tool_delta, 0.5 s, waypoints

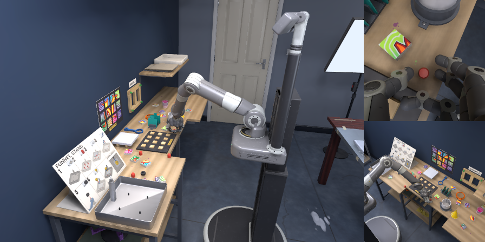R -48 921 1778, -10 85 52, 98 0 18, 40, tips 0 -33 176, 30 28 178, 0 31 179, -30 -27 134. Base. Camera 951, 0 43 90, 100 -1 0

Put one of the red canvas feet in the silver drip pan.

R498500504500500500499t500501500i500500501m500500500r500500489
